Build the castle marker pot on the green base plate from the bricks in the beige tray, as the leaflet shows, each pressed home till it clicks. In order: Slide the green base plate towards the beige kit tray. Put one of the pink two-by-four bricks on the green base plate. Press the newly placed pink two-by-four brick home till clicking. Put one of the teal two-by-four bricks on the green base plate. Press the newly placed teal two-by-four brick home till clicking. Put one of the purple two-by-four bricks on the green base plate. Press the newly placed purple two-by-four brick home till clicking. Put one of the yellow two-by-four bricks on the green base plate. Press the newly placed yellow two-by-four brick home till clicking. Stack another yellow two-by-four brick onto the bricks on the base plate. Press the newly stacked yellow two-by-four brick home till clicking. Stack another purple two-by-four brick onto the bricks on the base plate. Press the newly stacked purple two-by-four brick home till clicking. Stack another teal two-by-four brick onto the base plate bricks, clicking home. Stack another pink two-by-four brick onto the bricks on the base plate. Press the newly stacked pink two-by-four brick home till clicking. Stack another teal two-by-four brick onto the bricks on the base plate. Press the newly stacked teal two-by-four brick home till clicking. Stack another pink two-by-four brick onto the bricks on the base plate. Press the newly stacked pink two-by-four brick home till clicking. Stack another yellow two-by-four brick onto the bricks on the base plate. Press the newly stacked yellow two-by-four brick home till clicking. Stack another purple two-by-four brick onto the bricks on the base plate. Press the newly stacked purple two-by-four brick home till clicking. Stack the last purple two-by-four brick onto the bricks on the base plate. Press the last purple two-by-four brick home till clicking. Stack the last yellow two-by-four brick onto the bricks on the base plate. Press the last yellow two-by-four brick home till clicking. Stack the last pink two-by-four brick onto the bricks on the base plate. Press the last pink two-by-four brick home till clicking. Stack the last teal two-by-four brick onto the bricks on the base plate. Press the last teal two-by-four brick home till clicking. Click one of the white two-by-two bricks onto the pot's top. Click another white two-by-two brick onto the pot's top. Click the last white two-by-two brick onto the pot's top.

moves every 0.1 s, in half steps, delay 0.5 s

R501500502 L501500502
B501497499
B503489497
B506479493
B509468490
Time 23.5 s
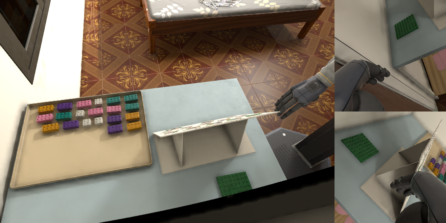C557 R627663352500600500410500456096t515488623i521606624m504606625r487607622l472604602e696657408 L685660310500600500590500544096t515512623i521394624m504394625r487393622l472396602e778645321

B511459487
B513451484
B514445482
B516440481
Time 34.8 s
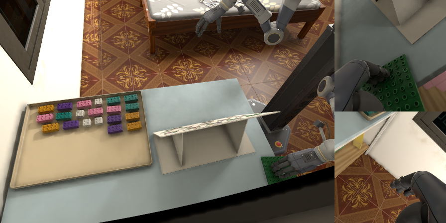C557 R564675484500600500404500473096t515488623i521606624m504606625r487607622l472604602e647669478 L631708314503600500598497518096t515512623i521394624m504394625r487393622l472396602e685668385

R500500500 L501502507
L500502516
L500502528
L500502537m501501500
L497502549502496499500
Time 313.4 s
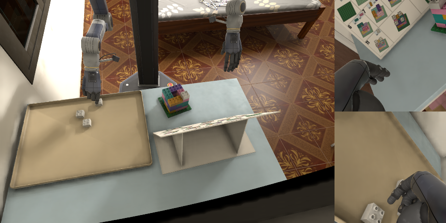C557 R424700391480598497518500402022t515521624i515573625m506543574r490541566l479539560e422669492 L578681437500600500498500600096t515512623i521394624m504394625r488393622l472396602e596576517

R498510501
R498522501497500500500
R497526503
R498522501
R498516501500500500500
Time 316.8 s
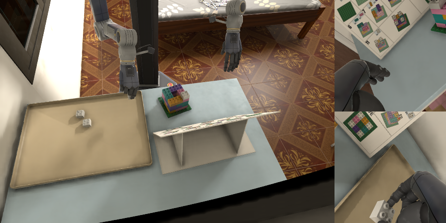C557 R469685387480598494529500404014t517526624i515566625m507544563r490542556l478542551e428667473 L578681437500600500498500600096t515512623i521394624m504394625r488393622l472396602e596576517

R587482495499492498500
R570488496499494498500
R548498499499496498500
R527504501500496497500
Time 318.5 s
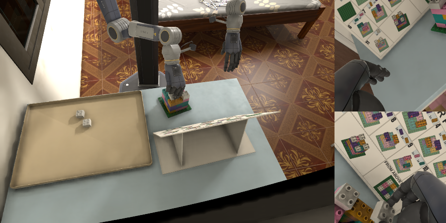C557 R513679382481598491541500409015t515526624i515566625m507545563r490543556l478542551e451653454 L578681437500600500498500600096t515512623i521394624m504394625r488393622l472396602e596576517

R498510501
R498512501
R497516503
R497522503
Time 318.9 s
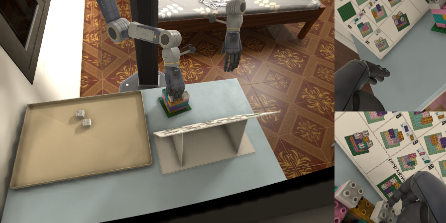C557 R513683382481598492542501409015t515526624i515566625m507545563r490543556l478542551e450654455 L578681437500600500498500600096t515512623i521394624m504394625r488393622l472396602e596576517

R497526503
R497522503
hold
R497516503
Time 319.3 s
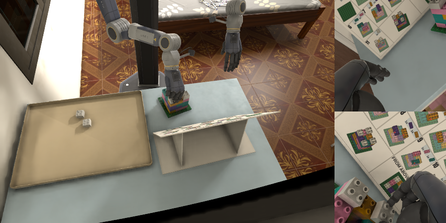C557 R513686382481598492542500409015t515526624i515566625m507545563r490543556l478542551e450654455 L578681437500600500498500600096t515512623i521394624m504394625r488393622l472396602e596576517

R497512503
R497508503
R495504504
hold
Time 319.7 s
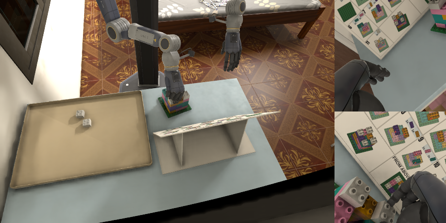C557 R513688382481598491541499409015t514526624i515566625m507545563r490543556l478542551e450655455 L578681437500600500498500600096t515512623i521394624m504394625r488393622l472396602e596576517

R497504503
hold
hold
Rt503525492i505475491
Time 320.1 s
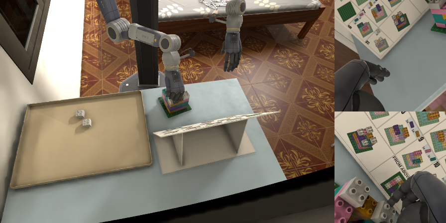C557 R513687382481598491541500409015t514526624i515566625m507545563r490543556l478542551e450655455 L578681437500600500498500600096t515512623i521394624m504394625r488393622l472396602e596576517

Rt501509498i502491498
Rt500499500i500501500
Rt499498500i498502500
Rt499497500i499503500
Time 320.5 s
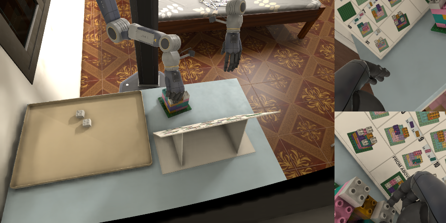C557 R513687382481598492541500409015t514526624i515566625m507545563r490543556l478542551e450655455 L578681437500600500498500600096t515512623i521394624m504394625r488393622l472396602e596576517

Rt499496500i499503500
R497500503t500496500i500505500m500499505r500498504l500498504
Rt500498500i500503500m500499506r500499503l500499503
Rm500500506r500498507l501498506
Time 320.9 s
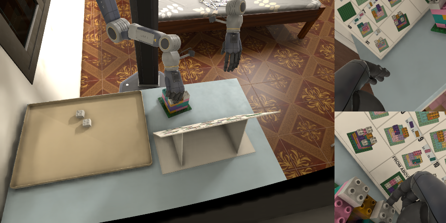C557 R513687382481598492541500409017t515524624i516567626m507545563r490543556l478542551e450655455 L578681437500600500498500600096t515512623i521394624m504394625r488393622l472396602e596576517

Rm499500506r500499504
Rm499499505l500500503
R498492501r500500502l500500502
R498484501m500500502r500500502l500500502
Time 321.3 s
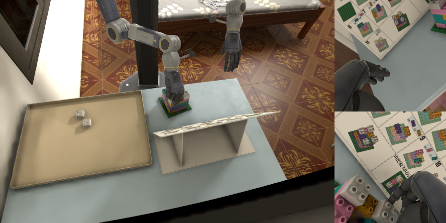C557 R513688382481598492542501409023t515520624i515572626m507544565r490542557l478541552e449655456 L578681437500600500498500600096t515512623i521394624m504394625r488393622l472396602e596576517

R498474501r500500502
R495466504500502500500r500500502
R483460504500514500500r500500502
R471456506500526500500l501499501
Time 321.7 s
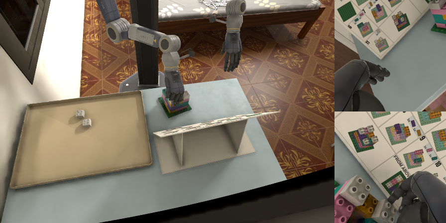C557 R513688382481598492542501409023t515520624i515573626m506543573r490541562l478540557e449655456 L578681437500600500498500600096t515512623i521394624m504394625r488393622l472396602e596576517

R467458507497530500500
R467466507498528501500
R478482505500518500500
hold
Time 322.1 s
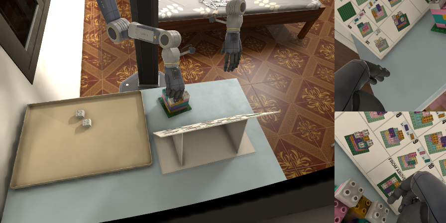C557 R512682383481598492540501408023t515520624i515573626m506544574r490540565l478540559e450654455 L578681437500600500498500600096t515512623i521394624m504394625r488393622l472396602e596576517

hold
hold
R482498497
R462498492
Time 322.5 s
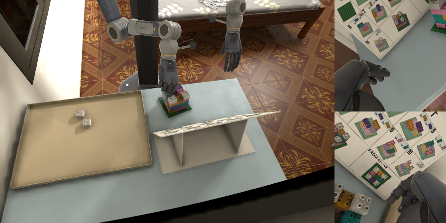C557 R506674384480598495520500402023t515520624i515573626m506544574r490540566l479539560e451653455 L578681437500600500498500600096t515512623i521394624m504394625r488393622l472396602e596576517

R440500488
R425502482
R410506479
R400512477
R396518475
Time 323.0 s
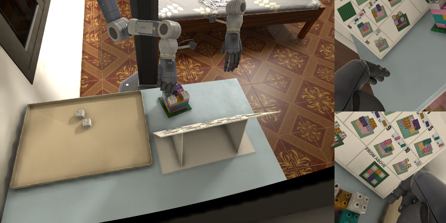C557 R504674383480598496519500402023t515520624i515573626m506544574r490540566l479539560e451654455 L578681437500600500498500600096t515512623i521394624m504394625r488393622l472396602e596576517

R397522474
R397526474
R399528475
R399530475
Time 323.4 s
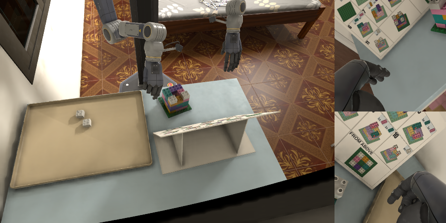C557 R489675380480598496519500402023t515520624i515573626m506544574r490540566l479539560e443658457 L578681437500600500498500600096t515512623i521394624m504394625r488393622l472396602e596576517

R399530475
R397530477
R400530477
R400532477
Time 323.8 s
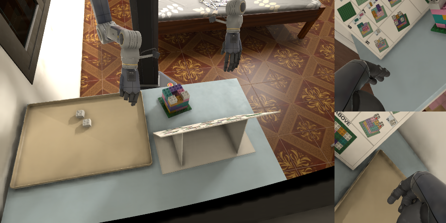C557 R466680374480598496519500402023t515520624i515573626m506544574r490540566l479539560e433662462 L578681437500600500498500600096t515512623i521394624m504394625r488393622l472396602e596576517

R403534477
R412532479
R428530482
R449526488
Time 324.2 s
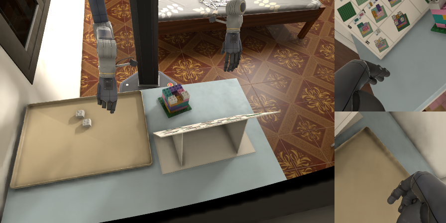C557 R444686369480598496519500402023t515520624i515573626m506544574r490540566l479539560e427665465 L578681437500600500498500600096t515512623i521394624m504394625r488393622l472396602e596576517

R469522494
R486516499
R496510501
R498506501
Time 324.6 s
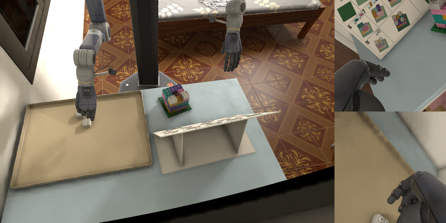C557 R424694364480598496519500402023t515520624i515573626m506544574r490540566l479539560e423665465 L578681437500600500498500600096t515512623i521394624m504394625r488393622l472396602e596576517

R498506501
hold
hold
R500500503
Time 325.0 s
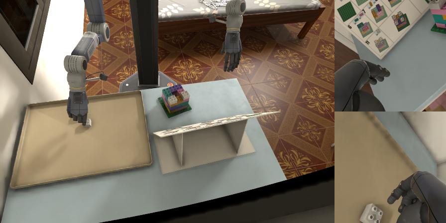C557 R416699362480598496519500402023t515520624i515573626m506544574r490540566l479539560e422665465 L578681437500600500498500600096t515512623i521394624m504394625r488393622l472396602e596576517

hold
hold
hold
R498510501
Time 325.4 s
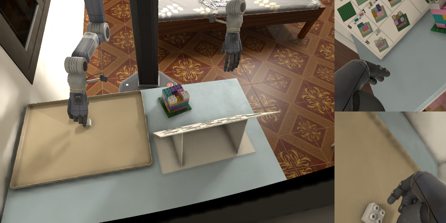C557 R416700362480598496519500402023t515520624i515573626m506544574r490540566l479539560e422665465 L578681437500600500498500600096t515512623i521394624m504394625r488393622l472396602e596576517

R498522501500502500500
R498526501
R498520501
R497516503
R498510501
R498504501
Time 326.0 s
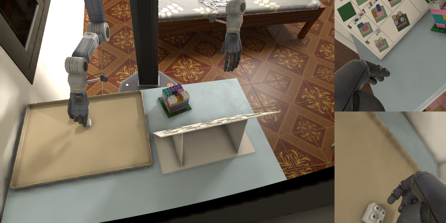C557 R416701362480598496519500402023t515520624i515573626m506544574r490540566l479539560e422665465 L578681437500600500498500600096t515512623i521394624m504394625r488393622l472396602e596576517

hold
hold
Rt501505500i500494500
hold
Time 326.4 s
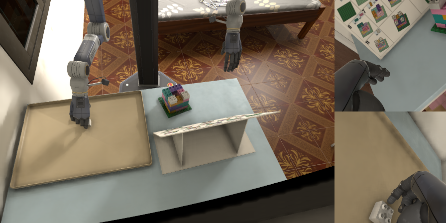C557 R416706362480598496518500402023t515520624i515573626m506544574r490540566l479539560e422665466 L578681437500600500498500600096t515512623i521394624m504394625r488393622l472396602e596576517

Ri500494500
Rt500504500i500494500
Rt500506499i501492498
Rt501519495i503480493m500500498r500500497l500500498
Rt503530489i505470487m500500497
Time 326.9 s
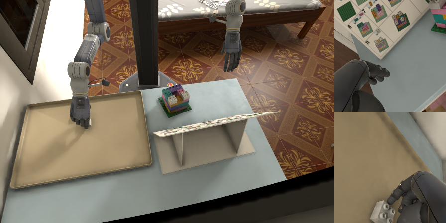C557 R416707362479598496518500402020t515522624i515571626m506544574r490540566l479539560e422665466 L578681437500600500498500600096t515512623i521394624m504394625r488393622l472396602e596576517

Rt503533487i505469486m500500497r500500497l501500497
R498490501t503534487i505469486m500500497r500500497l501501497
R498474501m500500497r500500497
R507454505500498500500m500500497r500500497l500500498
R522436510500496500500t504533487m500500497r500500497l500500498
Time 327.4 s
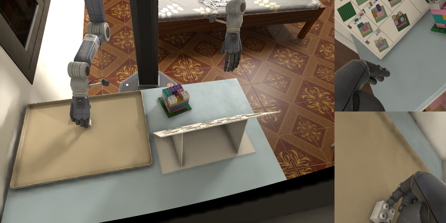C557 R416707362479598496518500402016t515524624i516566625m506544574r490540566l479539559e422665466 L578681437500600500498500600096t515512623i521394624m504394625r488393622l472396602e596576517

R546436521500494500500
R572446533500494500500t505533487m500500497r500501497l500501498
R589462541500494500500
R598472543502494499500m500500497l500501498
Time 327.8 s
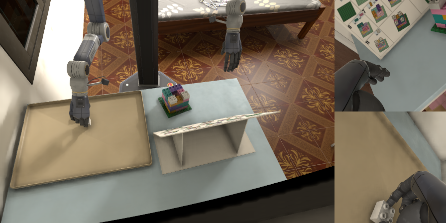C557 R416704362479598496518500402014t515526624i516566625m506544570r490540562l479540556e422665466 L578681437500600500498500600096t515512623i521394624m504394625r488393622l472396602e596576517

R600480544503494500500
R600482544501494502500m500501498r500501499l500501499
R600482544500494500500
R600482544502494499500
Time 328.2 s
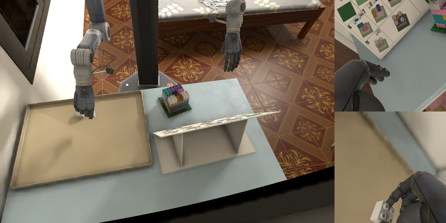C557 R426692366479598495522499402014t514526624i516566625m506544566r490540559l479540553e424665467 L578681437500600501498499600096t515512623i521394624m504394625r488393622l472396602e596576517

R598482543502494499500t505533487r499501499l500501499
R598482543500494500500
R601482543499494498500
R601482543500494500500
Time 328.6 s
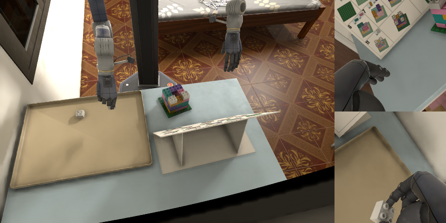C557 R448687375479598494527500404014t515526624i516566625m506544563r490541557l478541552e426666470 L578681437500600501498499600096t515512623i521394624m504394625r488393622l472396602e596576517

R600482544502494499500
R600482544502494499500
R600484544500494500500
R600484544500494500500
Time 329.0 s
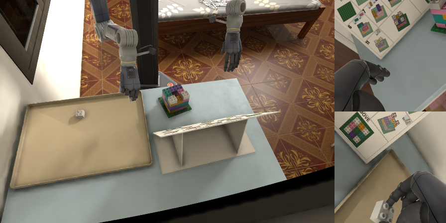C557 R471683384480598494531500405015t515526624i516566625m506545563r490542556l478542551e431665468 L578681437500600501498499600096t515512623i521394624m504394625r488393622l472396602e596576517

R593486542502492499500
R582488536500492497500
R564496530499494498500
R544502521
